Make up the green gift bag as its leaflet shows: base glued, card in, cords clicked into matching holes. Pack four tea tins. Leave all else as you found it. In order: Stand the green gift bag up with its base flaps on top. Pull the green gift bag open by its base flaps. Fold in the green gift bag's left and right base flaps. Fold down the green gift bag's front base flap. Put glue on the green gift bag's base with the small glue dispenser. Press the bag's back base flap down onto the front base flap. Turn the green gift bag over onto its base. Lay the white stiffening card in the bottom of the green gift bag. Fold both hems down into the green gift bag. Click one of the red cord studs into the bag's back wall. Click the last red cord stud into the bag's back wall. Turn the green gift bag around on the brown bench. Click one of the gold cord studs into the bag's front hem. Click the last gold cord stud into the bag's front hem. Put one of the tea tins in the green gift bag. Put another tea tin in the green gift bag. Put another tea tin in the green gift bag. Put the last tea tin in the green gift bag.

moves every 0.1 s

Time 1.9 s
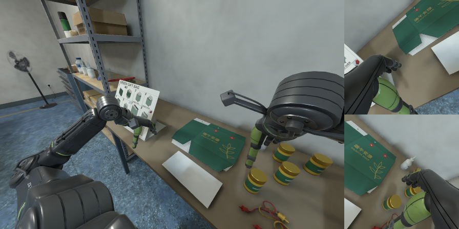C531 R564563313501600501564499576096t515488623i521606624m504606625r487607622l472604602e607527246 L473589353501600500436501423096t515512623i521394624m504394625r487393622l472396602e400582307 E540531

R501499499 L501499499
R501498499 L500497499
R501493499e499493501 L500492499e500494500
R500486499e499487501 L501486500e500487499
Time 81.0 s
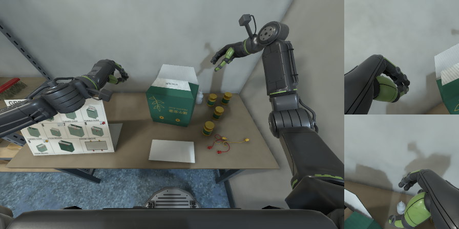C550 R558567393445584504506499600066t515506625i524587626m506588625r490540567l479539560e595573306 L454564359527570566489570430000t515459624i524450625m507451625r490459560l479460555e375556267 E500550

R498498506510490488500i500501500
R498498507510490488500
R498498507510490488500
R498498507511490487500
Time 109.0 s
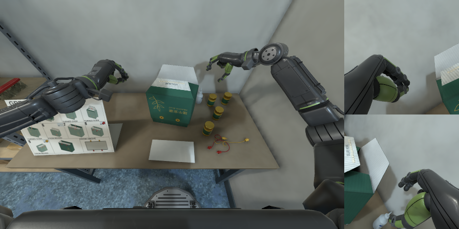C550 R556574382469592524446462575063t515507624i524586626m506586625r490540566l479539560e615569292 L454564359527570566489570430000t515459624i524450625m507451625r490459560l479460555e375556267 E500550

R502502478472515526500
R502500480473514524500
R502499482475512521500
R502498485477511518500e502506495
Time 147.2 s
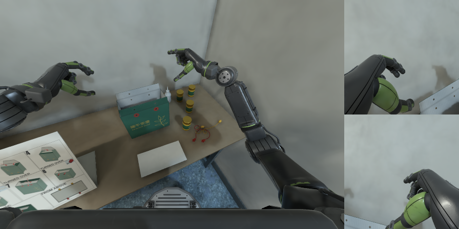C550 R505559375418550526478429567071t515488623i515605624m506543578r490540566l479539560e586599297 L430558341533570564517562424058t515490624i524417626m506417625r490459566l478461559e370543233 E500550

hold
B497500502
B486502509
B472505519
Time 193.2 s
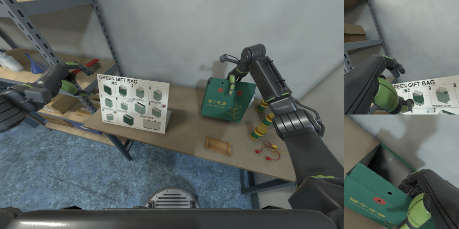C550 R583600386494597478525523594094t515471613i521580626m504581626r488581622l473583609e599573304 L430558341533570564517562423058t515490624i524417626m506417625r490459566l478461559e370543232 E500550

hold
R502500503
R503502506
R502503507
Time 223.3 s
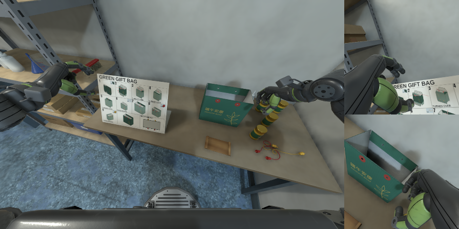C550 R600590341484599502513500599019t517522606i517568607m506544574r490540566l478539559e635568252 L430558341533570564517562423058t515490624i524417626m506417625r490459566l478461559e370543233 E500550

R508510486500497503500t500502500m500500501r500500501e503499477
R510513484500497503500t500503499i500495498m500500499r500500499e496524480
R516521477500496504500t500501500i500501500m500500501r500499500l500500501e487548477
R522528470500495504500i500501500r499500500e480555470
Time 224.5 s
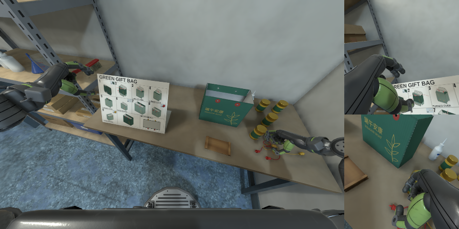C550 R620630315469595499494500600017t517524606i517569607m506544574r490540566l479539560e617601222 L430558341533570564517562423058t515490624i524417626m506417625r490459566l478461559e370543233 E500550

R503537503
R502533503
R501518502
hold
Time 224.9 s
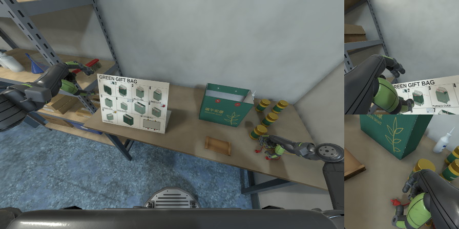C550 R621641316469595498494500600017t517524606i517569607m506544574r490540566l479539560e614605222 L430558341533570564517562423058t515490624i524417626m506417625r490459566l478461559e370543233 E500550

hold
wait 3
R500499501
hold
hold
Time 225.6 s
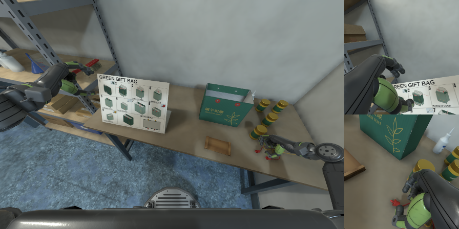C550 R621641316469595498494500600017t517524606i517569607m506544574r490540566l479539560e614605223 L430558341533570564517562423058t515490624i524417626m506417625r490459566l478461559e370543233 E500550

R499512502500498500500
R498524504500497500500
R498524503
R499517502500499500500
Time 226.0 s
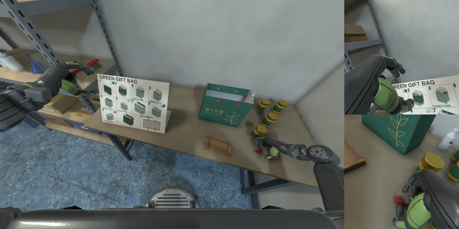C550 R620650317469595497491500600017t517524606i517569607m506544574r490540566l479539560e613606224 L430558341533570564517562423058t515490624i524417626m506417625r490459566l478461559e370543233 E500550

R500509500
hold
hold
hold
R500501500
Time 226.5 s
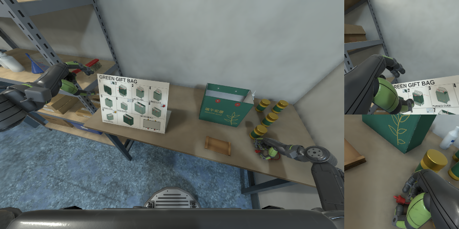C550 R620651317469595497491500600017t517524606i517569607m506544574r490540566l479539560e612607225 L430558341533570564517562423058t515490624i524417626m506417625r490459566l478461559e370543233 E500550

R500503500
R500503500
R500503500
R500504500
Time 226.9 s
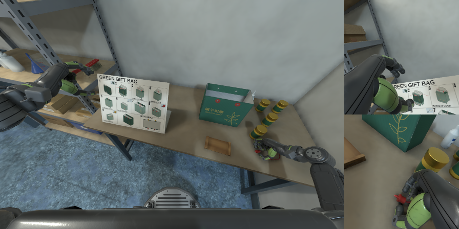C550 R620653317469595497491500600017t517524606i517569607m506544574r490540566l479539560e612608225 L430558341533570564517562423058t515490624i524417626m506417625r490459566l478461559e370543233 E500550

R500504500
R500499500t500501501i500500501
hold
hold
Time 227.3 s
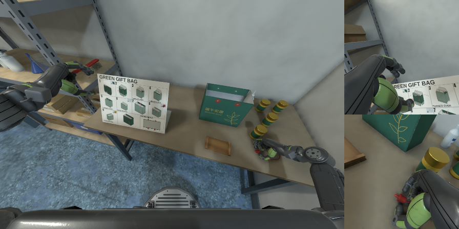C550 R620653317469595497491500600017t517525606i517569608m506544574r490540566l479539560e612607225 L430558341533570564517562423058t515490624i524417626m506417625r490459566l478461559e370543233 E500550

hold
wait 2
Rt500505500i500495500
hold
Ri500495500
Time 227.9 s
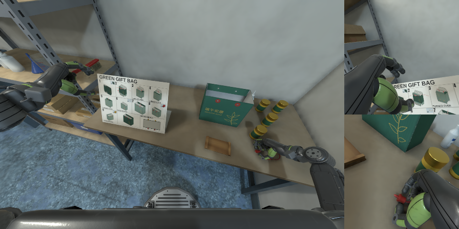C550 R620653317469595497491500600012t517528607i517565608m506544574r490540566l479539560e612608225 L430558341533570564517562423058t515490624i524417626m506417625r490459566l478461559e370543233 E500550

Ri501495500
Ri500495500
Rt500502500i500495500
Rt500503500i500495500
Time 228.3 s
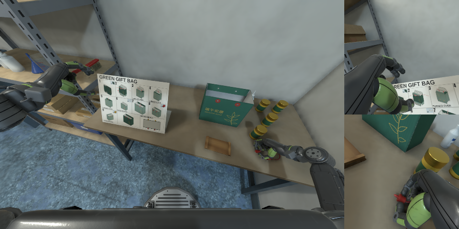C550 R620653317469595497491500600007t517530607i518560608m506544574r490540566l479539560e612608225 L430558341533570564517562423058t515490624i524417626m506417625r490459566l478461559e370543233 E500550

Rt501504500i501495500
Ri501495500
Rt501502498i501497498m500500499r500500499l500500499
Rt500506496i501494495m500500497r500500497l500500498
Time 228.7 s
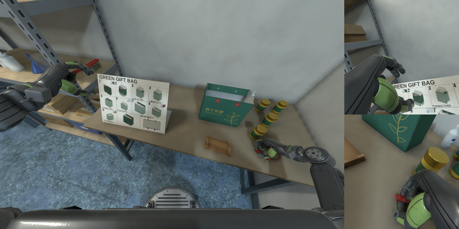C550 R620653317469595497491500600003t518532607i519557609m506544574r490540566l479539560e612608225 L430558341533570564517562423058t515490624i524417626m506417625r490459566l478461559e370543233 E500550

Rt500509495i501492494l501500497
Rt500504498i501495497m500500497r500500497
Rt500502499i501496498m500500497r500500497l501501497
Rm500500497r500500497
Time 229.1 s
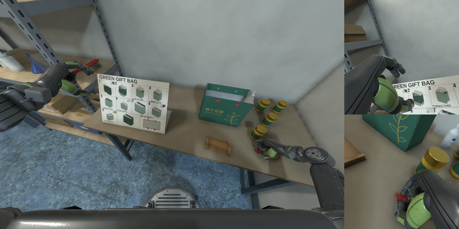C550 R620653317469595497491500600002t518534606i519557607m506544570r490540563l479539557e612608225 L430558341533570564517562423058t515490624i524417626m506417625r490459566l478461559e370543233 E500550

Rm500500497r500500497l500500498
Rm500500497r500500497l500500498
hold
Rm500500497r500501497l500501498
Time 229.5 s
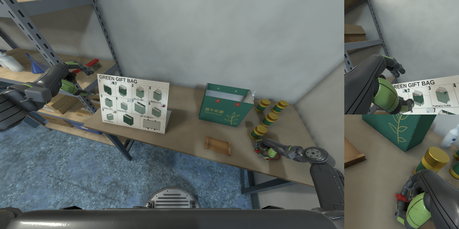C550 R620653317469595497491500600002t518534606i519558608m506544567r490540559l479540554e612608225 L430558341533570564517562423058t515490624i524417626m506417625r490459566l478461559e370543233 E500550

R499496501
R498491501m500500497l500501498
R489488505500505500500
R475488511500512500500m500501498r499501499l500501499
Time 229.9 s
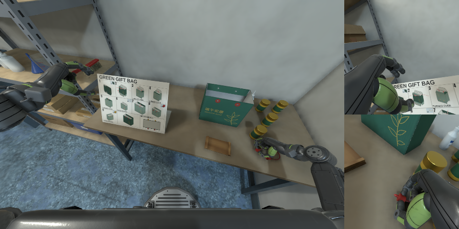C550 R618650318469595498494500600002t518534606i519558608m506544564r490541557l478541552e612607224 L430558341533570564517562423058t515490624i524417626m506417625r490459566l478461559e370543233 E500550

R466489517500516500500
R464490520500517500500r500501499
R464492524500517500500t501504498i501494497r500502499e480519513
R464494528500517500500t500505497i501493496e475522522
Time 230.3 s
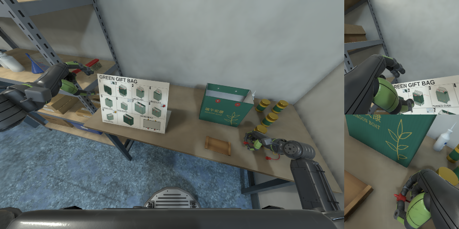C550 R603646327470595506519500598002t518534606i519558608m506545563r490542556l478542551e605614226 L430558341533570564517562423058t515490624i524417626m506417625r490459566l478461559e370543233 E500550

R463496530500517500500t500506497i501492496e472523527
R463497529500516500500t500507496i501491495e469521529
R461498526500512500500t501508496i502490495
R459499521500506500500
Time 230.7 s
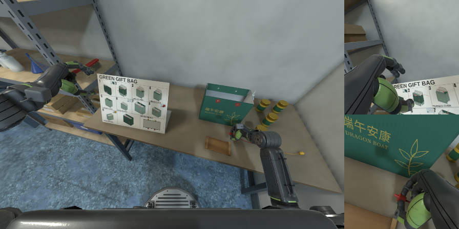C550 R586644340471595513541500591002t517534606i518557607m506545563r490543556l478542551e592623238 L430558341533570564517562423058t515490624i524417626m506417625r490459566l478461559e370543233 E500550

R457501516500502499500t501509496i502489495
R455501513t501506497i502492496
R454501512t500503499i501494498
R455502511
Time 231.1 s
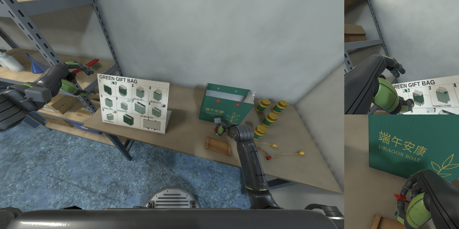C550 R566645346472595513542500591002t518534606i519557608m506545563r490543556l478542551e580627247 L430558341533570564517562423058t515490624i524417626m506417625r490459566l478461559e370543233 E500550

R454502511e480503516
R454502511t500504498e495498519
R456503511i501493496e499497521
R459504510e496497521
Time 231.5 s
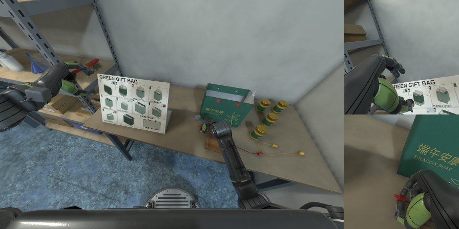C550 R546646351472595513542500591002t518534606i518557609m506545563r490543556l478542551e575627255 L430558341533570564517562423058t515490624i524417626m506417625r490459566l478461559e371543233 E500550

R466506508i501494497e496497517
R479508505e501496511
R488510502e502498506
R491510501e498500503
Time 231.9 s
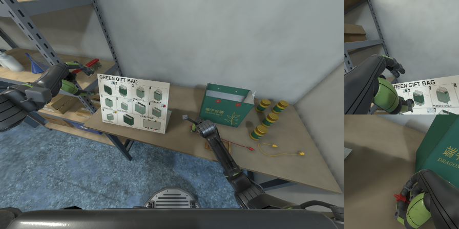C550 R535650354472595513542500591002t517534606i518557608m506545563r490543556l478542551e575626260 L431558341533570564517562423058t515490624i524417626m506417625r490459566l478461559e371543233 E500550

R494507501
hold
R500500500
hold
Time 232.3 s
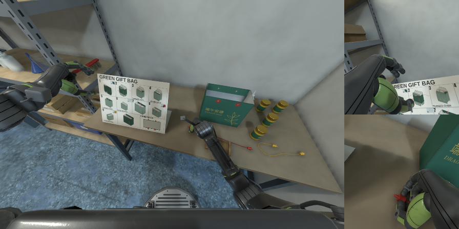C550 R533652355472595513542500591002t517534606i518557608m506545563r490543556l478542551e574626261 L431558341533570564517562423058t515490624i524417626m506417625r490459566l478461559e371543233 E500550

hold
hold
hold
R502500498
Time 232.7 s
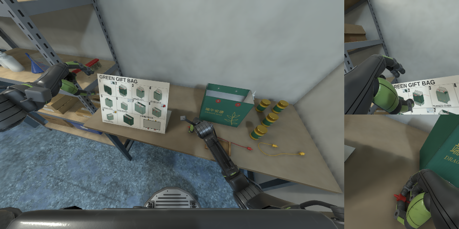C550 R533652355472595513542500591002t517534606i518557608m506545563r490543556l478542551e574626261 L431558341533570564517562423058t515490624i524417626m506417625r490459566l478461559e370543233 E500550

hold
hold
hold
hold
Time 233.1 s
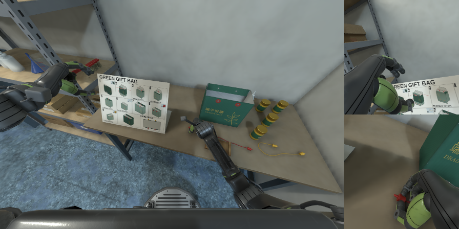C550 R533652354472595513542500591002t517534606i518557608m506545563r490543556l478542551e574626260 L431558341533570564517562423058t515490624i524417626m506417625r490459566l478461559e370543233 E500550

hold
hold
hold
hold
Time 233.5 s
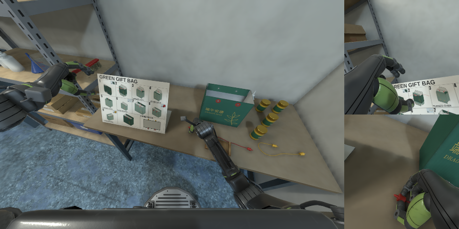C550 R533652354472595513542500591002t517534606i518557608m506545563r490543556l478542551e574626260 L431558341533570564517562423058t515490624i524417626m506417625r490459566l478461559e371543233 E500550

Rt500502499i501497498
Rt501500500i500499500
Rt500498500i500502500
Rt500495502i499504500
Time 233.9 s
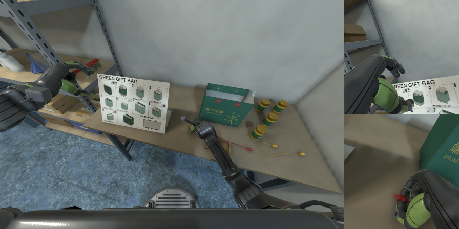C550 R533652354472595513542500591004t518533607i518558609m506545563r490543556l478542551e574626260 L431558341533570564517562423058t515490624i524417626m506417625r490459566l478461559e371543233 E500550

Rt499489500i499512499m500499503r500499502l500499501
Rm500499507r500497503l500499504
Ri499507499m500499509r500499505l500499503
Rt500500499r500499503l501499505
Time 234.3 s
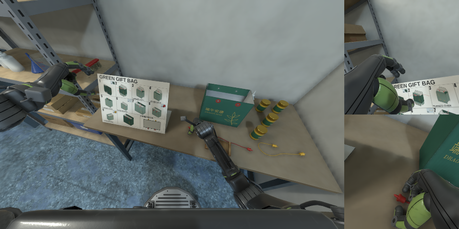C550 R533652354472595513542500591019t517522607i517570608m506543569r490541559l478540554e574626260 L431558341533570564517562423058t515490624i524417626m506417625r490459566l478461559e371543233 E500550

Rm500500505r500500502l501499504
Rt500502500r500500502l501499504
Rr500500502
Rr500500502
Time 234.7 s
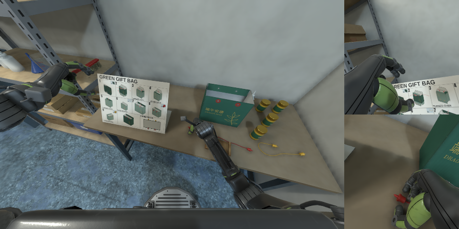C550 R533652354472595513542500591017t517524606i517570608m506543574r490541562l479539558e574626260 L431558341533570564517562423058t515490624i524417626m506417625r490459566l478461559e371543233 E500550

Rr500500502l500500501
Rr500500502
Rr500500502
hold
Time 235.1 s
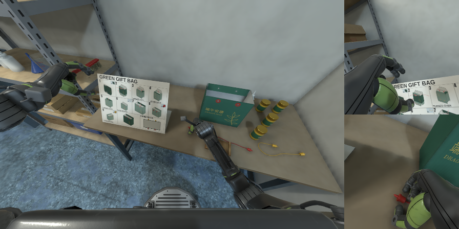C550 R533652354472595513542500591017t517525607i517570608m506543574r490541565l478539559e574626260 L431558341533570564517562423058t515490624i524417626m506417625r490459566l478461559e370543233 E500550

Rr500499501
hold
Rr500500501
hold
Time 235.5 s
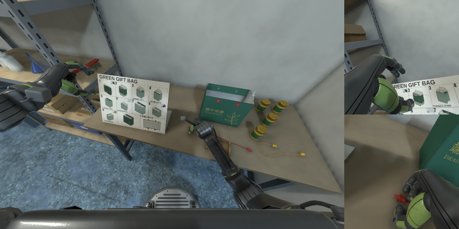C550 R533652354472595513542500591017t517525607i517570608m506543574r490540566l479539559e574626260 L431558341533570564517562423058t515490624i524417626m506417625r490459566l478461559e370543233 E500550

hold
hold
hold
hold
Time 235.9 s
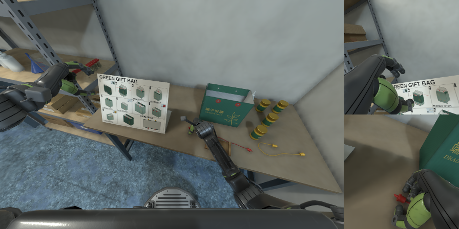C550 R533652354472595513542500591017t517525607i517570608m506543574r490540566l479539559e574626260 L431558341533570564517562423058t515490624i524417626m506417625r490459566l478461559e371543233 E500550

Li500499500
Lt500503501i499495501m500507498
Lt500510501i496491501m499522487
Lt500514500i495483499m499537466
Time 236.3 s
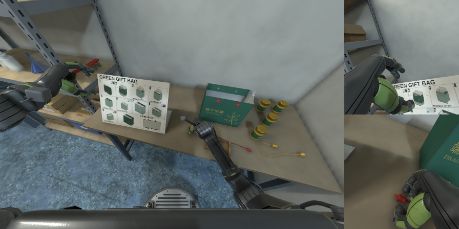C550 R533652354472595513542500591017t517525607i517570608m506543574r490540566l479539559e574626260 L431558341533570564517562423060t515493625i523412627m506426621r490459566l478461559e371543233 E500550

Lt500516499i493486498m500530457
Lt501510499m501516465
Lt500507499i496495499m501504482
Lt500504499i499496499m501501493
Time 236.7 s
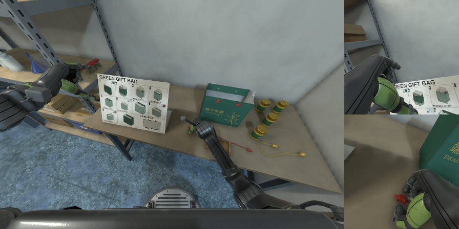C550 R533652354472595513542500591017t517525607i517570608m506543574r490540566l479539559e574626260 L431558341533570564517562423068t515509624i516397625m506456577r490459566l478461559e371543233 E500550

hold
hold
Lt500501500
R501493499 L507503500499500502500t500492501i500507502
